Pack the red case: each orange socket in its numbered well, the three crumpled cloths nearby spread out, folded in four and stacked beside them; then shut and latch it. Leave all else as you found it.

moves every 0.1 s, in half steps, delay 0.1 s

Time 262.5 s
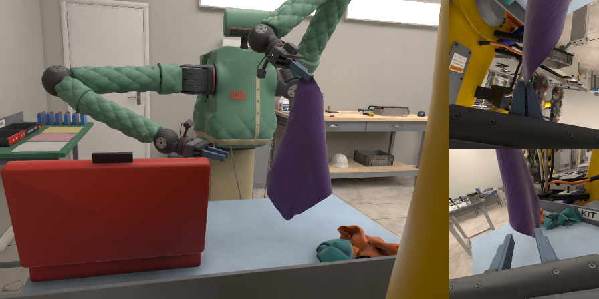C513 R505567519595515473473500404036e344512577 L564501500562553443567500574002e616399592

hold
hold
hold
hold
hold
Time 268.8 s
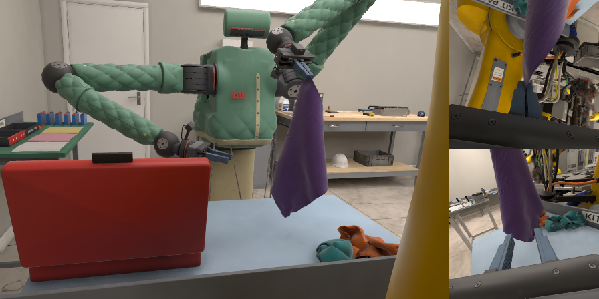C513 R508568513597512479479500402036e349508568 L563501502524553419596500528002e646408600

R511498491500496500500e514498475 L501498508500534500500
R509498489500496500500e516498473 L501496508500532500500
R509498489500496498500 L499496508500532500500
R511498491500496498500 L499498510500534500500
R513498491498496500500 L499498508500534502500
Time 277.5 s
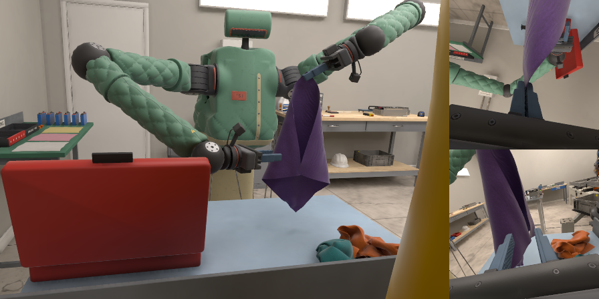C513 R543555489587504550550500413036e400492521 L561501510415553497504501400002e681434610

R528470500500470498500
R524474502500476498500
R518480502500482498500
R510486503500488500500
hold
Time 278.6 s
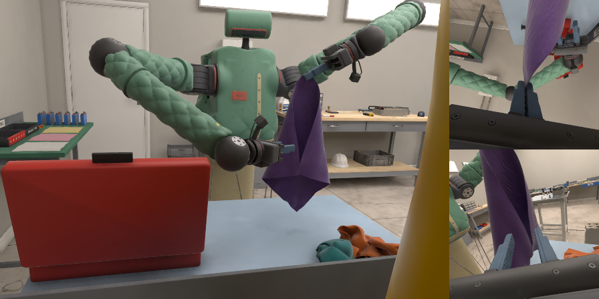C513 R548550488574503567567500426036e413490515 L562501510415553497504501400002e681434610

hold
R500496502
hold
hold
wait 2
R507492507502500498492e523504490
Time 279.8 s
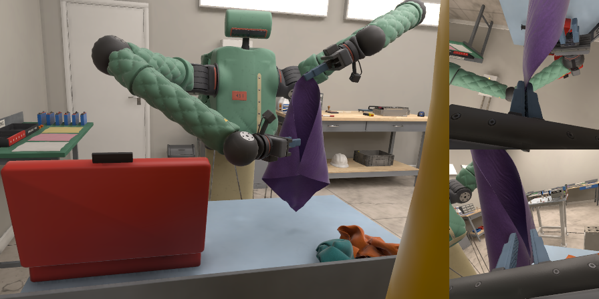C513 R558544492575501566566500425022e416488514 L562501511415553497504501400002e681434610

R542472524502502498500
R538480523
R536486527e531502489
R532494529500502500500e531504489
R530496529e529510488
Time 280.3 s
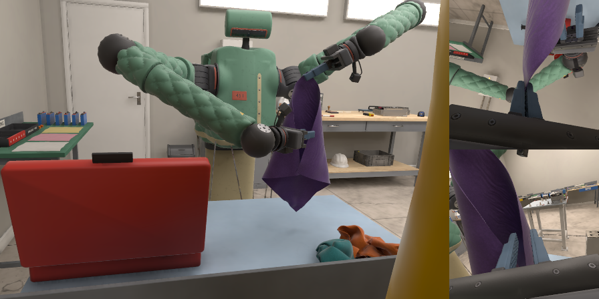C513 R568541498576500565565500424022e421487512 L562501510415553497504501400002e681434610

R528498529e529512488
R524500526500502500500e525512490
R518508520500504500500e519516492
R509518511500508500500e511524493
R498528502500512500500e498532496
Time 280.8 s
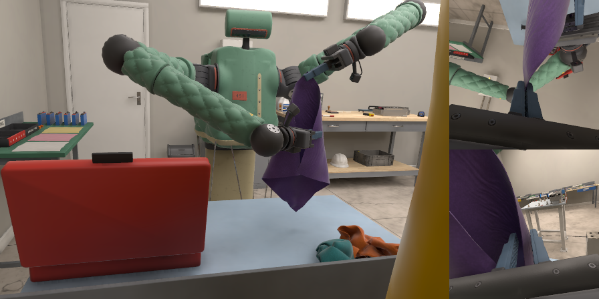C513 R574543504578500562562500422022e423489511 L562501511415553497504501400002e681434610

R490534497500514500500e488536499
R486534497500516500500e490536499
R486536495500516500500
R488536497500514500500
R488534497500514500500
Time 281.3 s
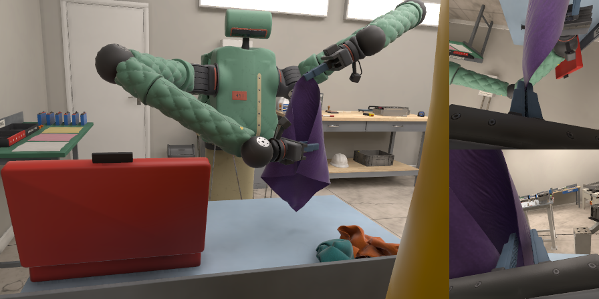C513 R571553502586500551551501414022e417496513 L562501511415553497504501400002e681434610

R486532495500516500500
R486530495498516500500
R486530495498516500500
R486530495500514500500
R486530497500514500500
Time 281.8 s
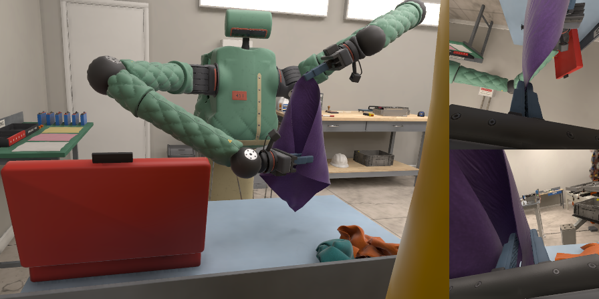C513 R568563500593500537537500407022e409505515 L562501511415553497504501400002e681434610

R490522497500510500500e496528502
R494512499500508500500e504518498
R498504500
hold
hold
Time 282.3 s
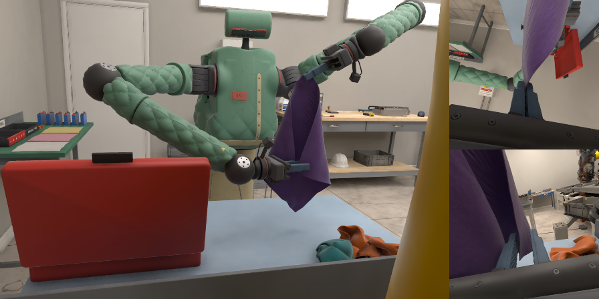C513 R566566499594500533533500406022e407509516 L562501510415553497504501400002e681434610

hold
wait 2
R498498504
R498500504
R496504504
R496508504
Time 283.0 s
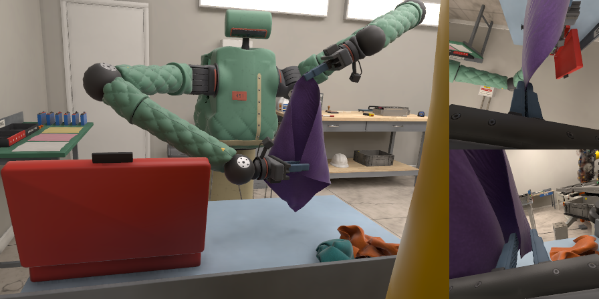C513 R566567500594500533533500406022e406509517 L562501510415553497504501400002e681434610

R494508503
R494506501
R496504502
R498502504
hold
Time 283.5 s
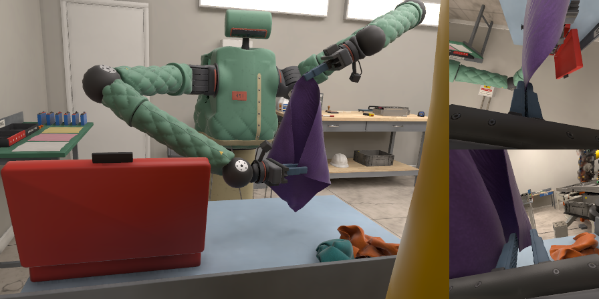C513 R565569500594500533533500406022e406510517 L562501510415553497504501400002e681434610

hold
hold
R500498502500500500478
hold
hold
R500496502
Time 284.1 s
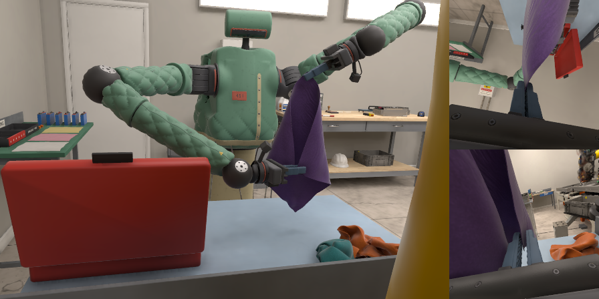C513 R565570500594500533533500406002e406510517 L562501510415553497504501400002e681434610

hold
hold
hold
hold
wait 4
R498496502 L500498504498504500500
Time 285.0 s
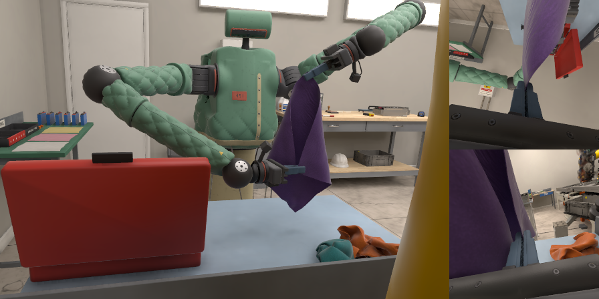C513 R565569500594500533533500406002e406510517 L562501510415553497504501400002e681434610

R496496500 L500498504498506498500e502522474
R494496499 L502498502498510496500e503526470
R494496497500500502500 L504500500496514496500
R490496497500500504500 L502500500497518494500e498532460
R488494495498500504500 L502500502497522492500e498538454
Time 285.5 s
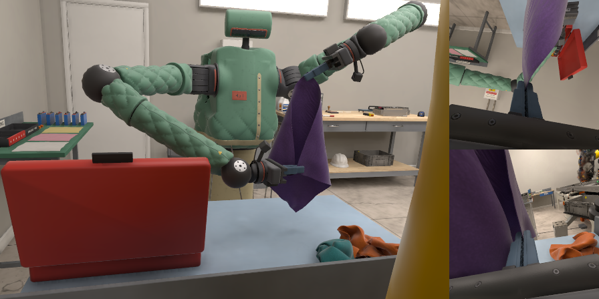C513 R563569499594501533533501406002e405509517 L562501510418556505493498400002e682438606

R486494495498500504500 L504502502495528492500
R485494493500500504500 L504502500493530489500
R483494492500500504500 L504502500493532489500
R484494495498500504500 L504502502495530490500
R484494495497500506500 L506504501495530488500e464500453
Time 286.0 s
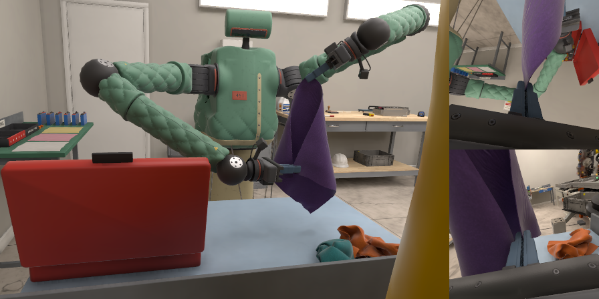C513 R560568496594505533533501405002e403504518 L564502510426564521469495405002e679441598

R485492493 L506502499493532487500
R485492493498500504500 L506502501493532487500
R485494493497500506500 L508502501495532490500e464502453
R487494493499502506500 L508502499495532490500e462500454
R487492493500502504500 L508502499493530489500e462502456
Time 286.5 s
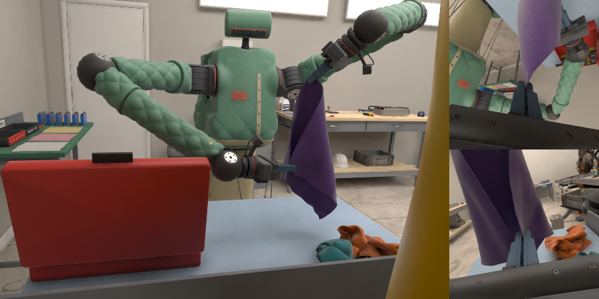C513 R556567494594510532532501405002e401499520 L565504509442572537442495419002e670439589

R484494495498500504500 L508502499493530489500e461504458
R485492493497500506500 L510502499493532487500e461502458
R485492493497500508500 L510504499493532487500e461504458
R484492495497500508500 L510506499493530489500e465506461
R482490496497502512500 L512508499491530491500e471508465
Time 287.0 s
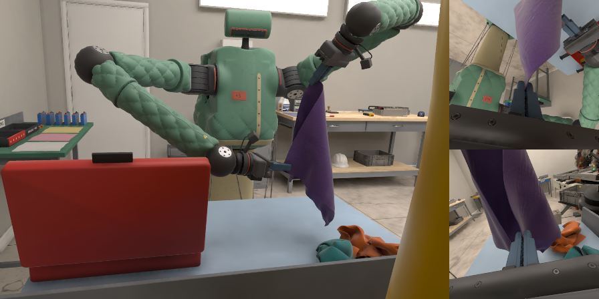C513 R551566491594515532532501405002e399494521 L567506508462580546421497439002e663437583

R480488498497502514500e500472504 L512510499489530493500e475506470
R478486498494504518500e493478507 L512514501486530495500e476508472
R474488500494504520500e491474509 L512514501486532495500
R474486500494504522500e497468508 L512514501486530495500
R476484500494504522500e499466508 L512516501486528497500
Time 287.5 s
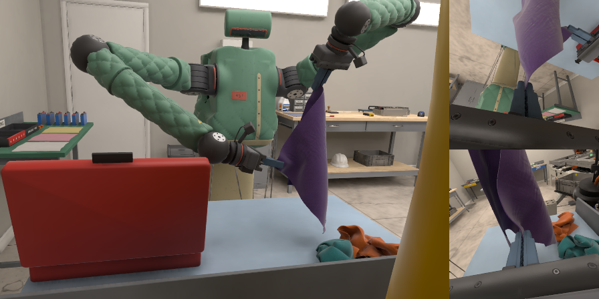C513 R544564490591530528529502404002e394484526 L570509507480587545407497464002e659436580

R486490501495502514500 L508510501490516499500
L506502503496506500500
L504498502
hold
hold
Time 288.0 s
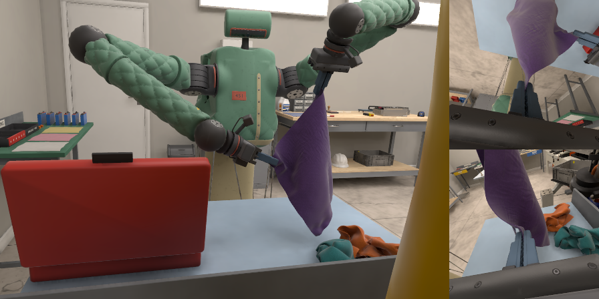C513 R542562489589538526527501404002e394481527 L572512506486590542403497474002e659437580

hold
R503494506 L499496506
hold
R504496504 L502496504
hold
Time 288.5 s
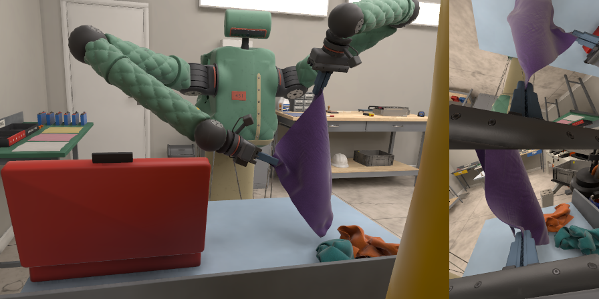C513 R542562490589538526527501404002e393480527 L571512507486590542403497474002e659437580

hold
hold
R488492503497502510500e506490499 L506506503494512497500
R476486502494504518500e503466506 L510514501486524497500
R472482502494506522500e505452510 L510516501484530497500
